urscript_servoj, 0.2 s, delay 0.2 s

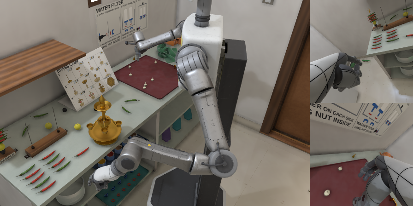R joints 10 65 -33 94 26 -82 112, 507 -643 165, 0 0 -100, 14 -99 0, 53, tips 13 17 134, 26 86 135, 6 86 135, -11 43 71. L joints -31 39 20 126 39 -63 12, 344 561 204, 0 0 -100, -99 -17 0, 0, tips 27 -85 102, 31 -119 131, 6 -43 70, -11 -41 64. Torso joints 915. Base. Camera 26 1246 1189, 14 -79 -60, -98 -20 2
servoj([0.1701, 1.1399, -0.5832, 1.6435, 0.4541, -1.4306, 1.9511]) # right
rq_move(125) # right
set_thumb([0.013, 0.017, 0.134]) # right
set_index([0.026, 0.086, 0.135]) # right
set_middle([0.006, 0.086, 0.135]) # right
set_ring([-0.011, 0.043, 0.071]) # right
servoj([-0.5428, 0.6792, 0.3415, 2.1990, 0.6764, -1.0959, 0.2071]) # left
rq_move(255) # left
set_thumb([0.027, -0.085, 0.102]) # left
set_index([0.031, -0.119, 0.131]) # left
set_middle([0.006, -0.043, 0.070]) # left
set_ring([-0.011, -0.041, 0.064]) # left
set_torso([0.915])
set_base([0.000, 0.000, 0.0000])

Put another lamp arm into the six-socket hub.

servoj([-0.1179, 1.2526, -0.4436, 1.7713, 0.4840, -1.3782, 2.0736]) # right
rq_move(124) # right
set_thumb([0.012, 0.016, 0.134]) # right
servoj([-0.5403, 0.6802, 0.3402, 2.1984, 0.6751, -1.0982, 0.2087]) # left
set_thumb([0.027, -0.085, 0.103]) # left
set_index([0.031, -0.118, 0.131]) # left
set_middle([0.006, -0.043, 0.069]) # left
set_ring([-0.011, -0.041, 0.065]) # left
set_base([0.000, 0.000, 0.0004])
